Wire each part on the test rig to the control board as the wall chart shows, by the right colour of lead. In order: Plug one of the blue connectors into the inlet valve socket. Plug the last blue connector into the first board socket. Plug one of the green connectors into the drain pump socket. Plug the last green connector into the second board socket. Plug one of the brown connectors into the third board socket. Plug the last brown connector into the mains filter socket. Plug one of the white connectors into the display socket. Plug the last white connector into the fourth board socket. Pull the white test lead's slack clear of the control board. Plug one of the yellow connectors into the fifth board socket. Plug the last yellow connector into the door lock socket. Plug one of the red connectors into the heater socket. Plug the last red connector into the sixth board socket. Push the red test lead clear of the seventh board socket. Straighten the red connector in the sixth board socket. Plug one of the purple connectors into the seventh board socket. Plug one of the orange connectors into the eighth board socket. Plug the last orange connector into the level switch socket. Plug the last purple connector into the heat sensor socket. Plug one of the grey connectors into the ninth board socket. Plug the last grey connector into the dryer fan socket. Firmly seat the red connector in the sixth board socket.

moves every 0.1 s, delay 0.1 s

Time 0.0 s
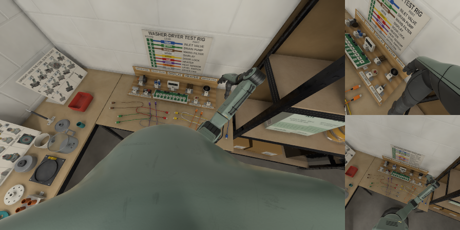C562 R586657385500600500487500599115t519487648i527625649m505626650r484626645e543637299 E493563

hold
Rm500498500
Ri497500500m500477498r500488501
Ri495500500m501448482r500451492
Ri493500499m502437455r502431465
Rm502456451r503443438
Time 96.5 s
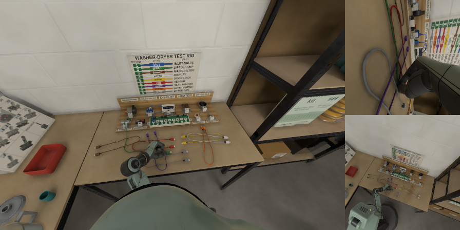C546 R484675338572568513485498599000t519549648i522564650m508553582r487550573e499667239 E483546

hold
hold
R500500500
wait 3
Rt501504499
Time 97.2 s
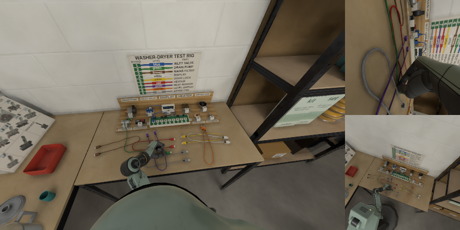C546 R484675338572568513485498599000t519549648i523564650m508553582r487550573e499667239 E483546

Rt501499500i500499499m500500502r500500502
Rt501491501i499508500m500499505r500499505
Rt500486501i498514500m500500507r500499506
Rt500486500i498514500m500500505
Rt501488500i499508500r500500502
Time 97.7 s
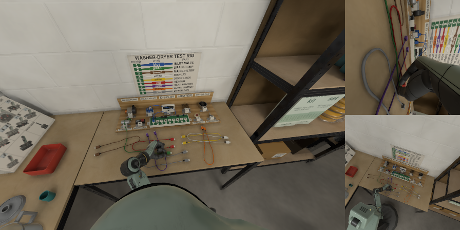C546 R484675338572568513485498599007t519538648i521576650m508553589r487549579e499667239 E483546

Rt501492500
hold
R500498500
R501488499t502498501
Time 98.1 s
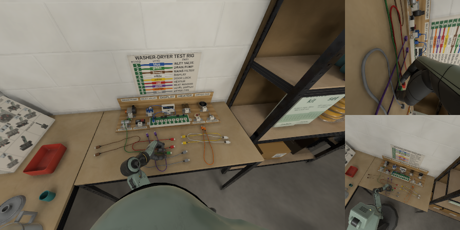C546 R484675338572568513485498599016t519531648i521578650m508553590r487549579e499667239 E483546

R502475499t501500500
R503461500t500503500
R504459501t500504500
R504483501499500500500
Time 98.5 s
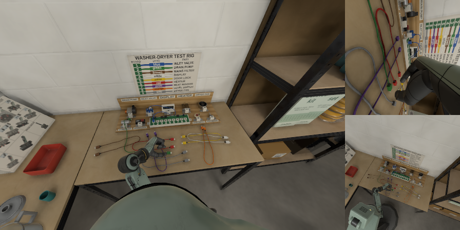C546 R486661338572568513484498599014t520532649i521578650m508553590r487549579e495667244 E483546

R504509501t499500500i499501500
R503517500
R501513499
R500507500i500501500
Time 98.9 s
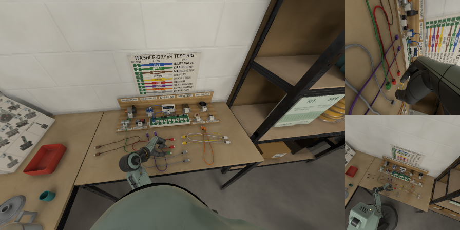C546 R487665338572568512484499599014t519533649i520579650m508553590r487549579e496667242 E483546

hold
hold
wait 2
R502506502500505500500
R504512504500510500500
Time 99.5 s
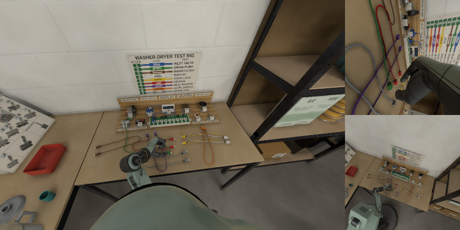C546 R487666338572568512485498599014t519533649i520579650m508553590r487549579e496667242 E483546

R505518504500509500500
R506521503500506500500
R505517501
R502511500
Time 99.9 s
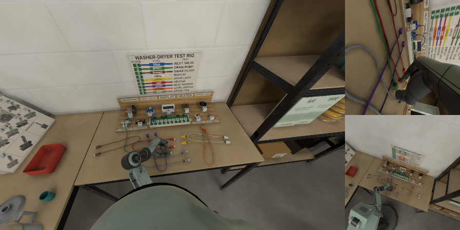C546 R489674339573568503497499600014t519533649i520579650m508553590r487549579e496667243 E483546

R501506500
hold
R500500500t501500500
Rt501502500i500499500
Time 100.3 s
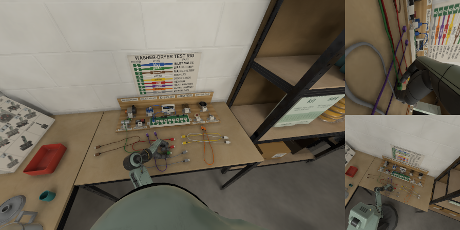C546 R490676339573568503497499600014t519533649i520579650m508553590r487549579e496667242 E483546

Rt501504499i500497499
Rt501511498i501490498m500500497r500500498
Rt502513497i502487497m500499496r500500496
Rt501513497i502488497m500500496
Rt500503499i500498499m500500496r500500497
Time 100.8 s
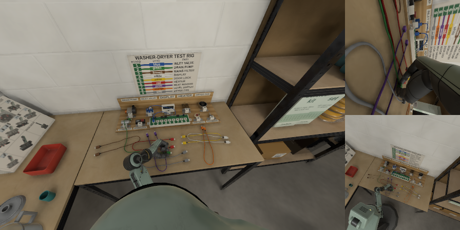C546 R490676339573568503497499600002t520541647i522571649m508552586r487549576e496667242 E483546

Rt500499500i500501500m500500496r500500497
Rt500503499i500497499m500500496r500500497
Rt501506498i501494498m500500496r500501497
Rt501507498m500500496r500501497
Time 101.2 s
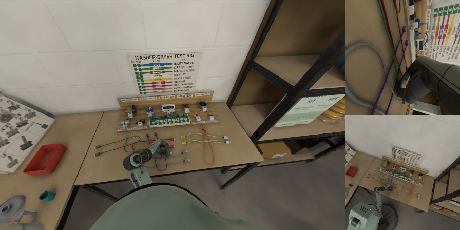C546 R490676339573568503497499600003t520540647i521572648m508553581r487549572e496667242 E483546

Rt501508498i501492498m500500496r500501497
Rt501508498m500501497r500501497
Rt501509498i501492498
R499498500501500500500t501510497i502490497m500501499r500501498
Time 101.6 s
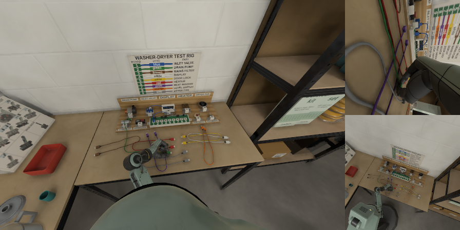C546 R490676339573568503497499600002t520541647i521571649m508553577r487550569e496667242 E483546

R494486502504499502500t501511497r500501499
R488472504508497505500i502489497
R481459507511496509500t501512497
R475450509514496511500t502513496i502487495
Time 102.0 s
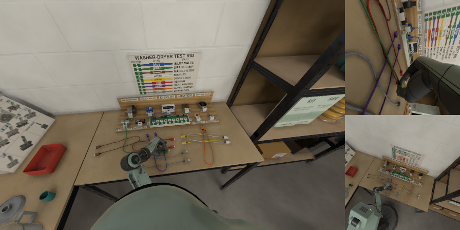C546 R484665342567573514494487599002t520542647i522571649m508554576r486551568e495667244 E483546

R470447512515496512500t502515495i502484494
R466449514514497513500t502518494i502482493
R461451516513498514500t503520493i503480492
R459454517513498514500
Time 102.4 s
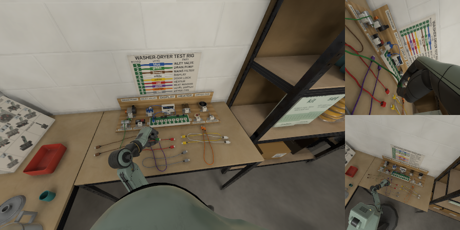C546 R468642348551580533494465593001t519542647i521571649m508554576r486551568e485666255 E483546

R459455517513499515500t503521492i504479492
R459455517512501516500
R459455518511502517500
R459456518510502518500
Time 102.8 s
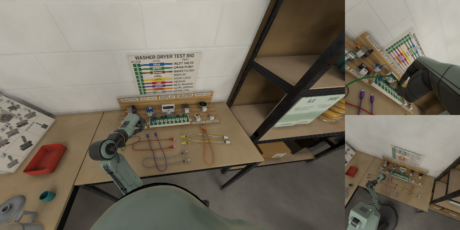C546 R449622357531582547506449586001t519542647i523571649m508554576r486551568e469661269 E483546

R460455517510502519500
R462453516509503520500
R467449515509504521500
R471446513510505522500
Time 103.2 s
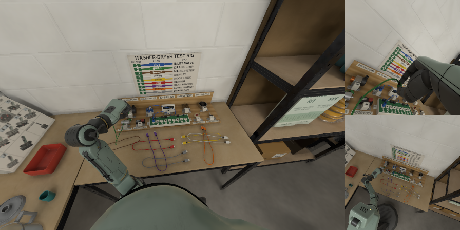C546 R432601364509581558527442577001t519542647i523571649m508554576r486551568e452649281 E483546

R477443510510506523500
R483441507510506524500
R489442504511506525500
R495444502511506525500t504520493
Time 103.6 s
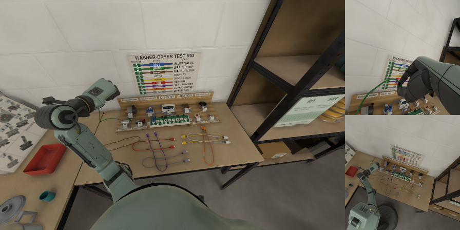C546 R423575368487571569555447564001t519543647i523571649m508554576r486551568e437635291 E483546

R499446501510505524500
R500448500509505523500
R501448499509505523500
R502448498508505523500
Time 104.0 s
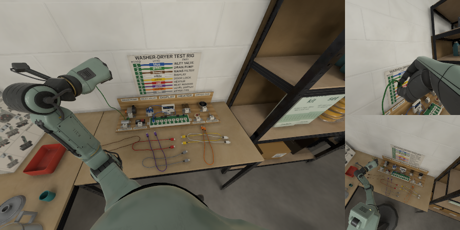C546 R422551369471552580576463553001t519542647i523571649m508554576r486551568e428621297 E483546

R502448499507505522500
R502448499507505521500
R505451500507505520500t505521493
R510455500507506520500
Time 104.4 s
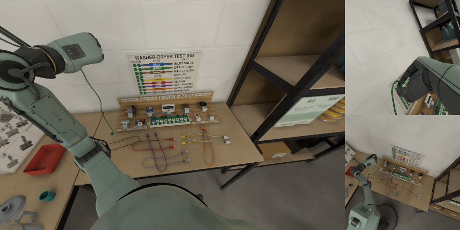C546 R423527368463533587589485544001t519542647i523571649m508554576r486551568e420603302 E483546

R518462500506506518500
R524470501506507517500
R526481501506507514500
R523490501504505510500t502522492i502478492
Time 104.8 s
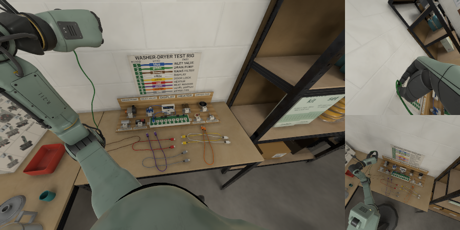C546 R432513369466516593594505534001t520542648i523571649m508554576r486551568e420593307 E483546

R514497501502503506500
hold
hold
hold
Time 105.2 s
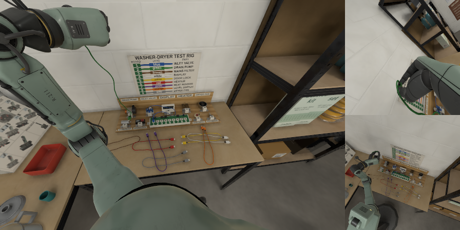C546 R436512369467512594594510532001t518542647i521571650m508554576r486551568e421593309 E483546

hold
hold
R515502501502504505500
R530504501504507510500
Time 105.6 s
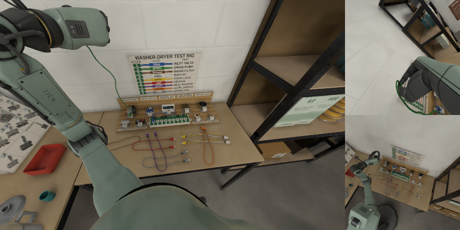C546 R438513369469510595595512529001t518542647i521571650m508554576r486551568e422593309 E483546

R541509503504510513500
R548513503505512514500
R550514503505513514500
R549515503505513513500
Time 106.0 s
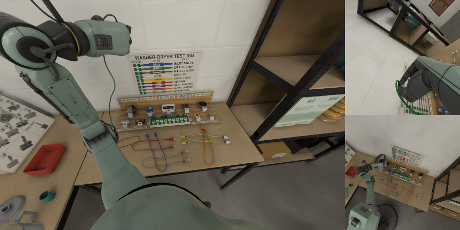C546 R458517371485498599594530515001t518543647i521571650m508554576r486551568e431599316 E483546

R550515503504514512500
R551515503504515510500
R550514504503515509500
R550515504503515508500
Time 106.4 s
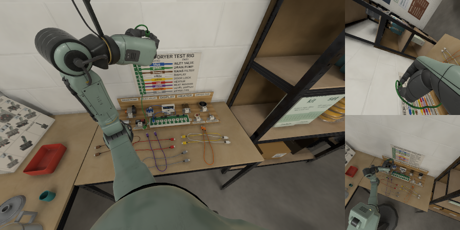C546 R482523372507490599589545498001t518543647i521571650m508554576r486551568e444605323 E483546

R550514503502515506500
R548515503501514505500
R543515503499513503500
R536517503498511502500
